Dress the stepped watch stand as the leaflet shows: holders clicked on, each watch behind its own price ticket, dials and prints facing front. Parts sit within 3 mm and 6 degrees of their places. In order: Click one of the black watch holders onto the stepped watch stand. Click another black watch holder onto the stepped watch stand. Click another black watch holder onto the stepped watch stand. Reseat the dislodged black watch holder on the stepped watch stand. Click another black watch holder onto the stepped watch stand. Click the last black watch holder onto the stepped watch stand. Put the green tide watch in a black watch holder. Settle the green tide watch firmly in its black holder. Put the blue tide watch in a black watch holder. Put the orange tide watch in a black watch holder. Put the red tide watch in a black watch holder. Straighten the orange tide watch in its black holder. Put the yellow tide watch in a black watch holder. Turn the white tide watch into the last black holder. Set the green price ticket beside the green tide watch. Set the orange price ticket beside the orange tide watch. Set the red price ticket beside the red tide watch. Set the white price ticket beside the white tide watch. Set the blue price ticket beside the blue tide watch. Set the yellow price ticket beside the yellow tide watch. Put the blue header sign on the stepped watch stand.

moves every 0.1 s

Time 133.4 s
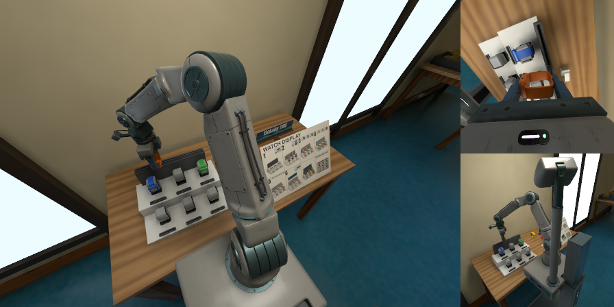C548 R421642357499600501472499596060e490540324

R514541482499478500500
R509544489499486500500
R505538494500492500500
R502526497
R501514499
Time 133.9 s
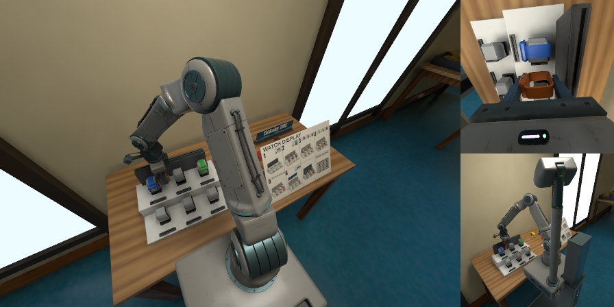C548 R425660352500600500455500589060e489545329

hold
R500501500
hold
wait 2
R500507502
R499514503500500499500
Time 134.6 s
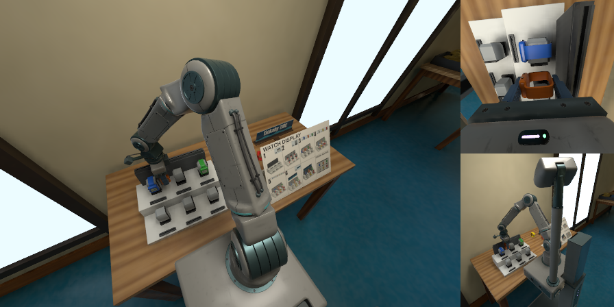C548 R424662353499600501456499590060e487546330

R500519503
R503517502
R508512503
R511506505
R512502506
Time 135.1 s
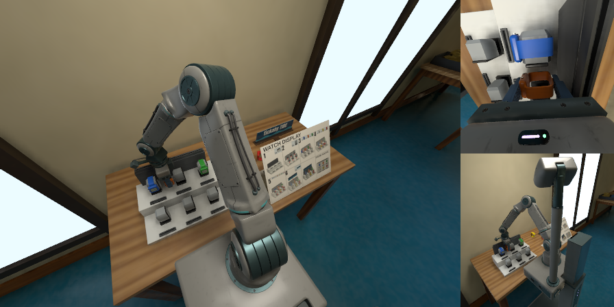C548 R427669355500600500456500590060e486549333

R511501505
R507500503
hold
hold
hold
R501499500
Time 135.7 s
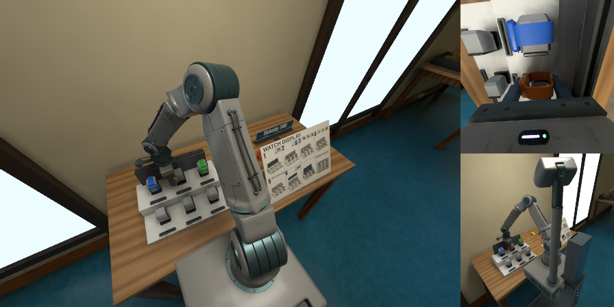C548 R430670356500600500456500590060e488548334

R503499501499501500500
R508500503
R512500505
R513500506
R512500506
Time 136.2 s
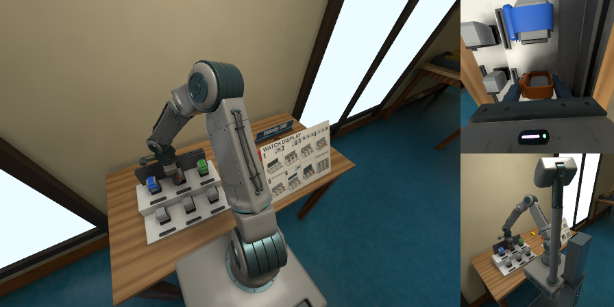C548 R433669357500600500456500590060e490548334

R511500505
R509500504
R505500502
hold
hold
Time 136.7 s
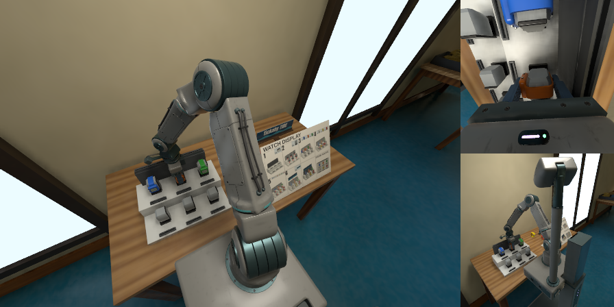C548 R437670360500600500456500590060e492547335

R500500500500500500510
R500500500500500500506
hold
hold
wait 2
R500494500
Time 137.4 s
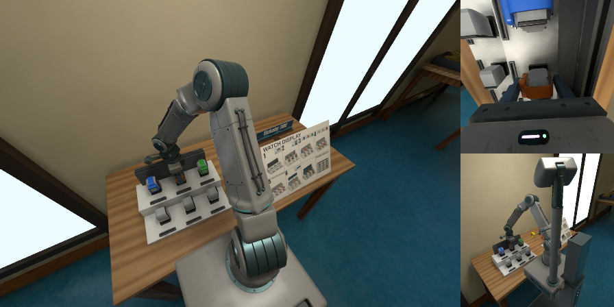C548 R437670360500600500456501590066e492547335

R500487500
R500474500
R501462500
R503452501500501500500
R507450502500503500500
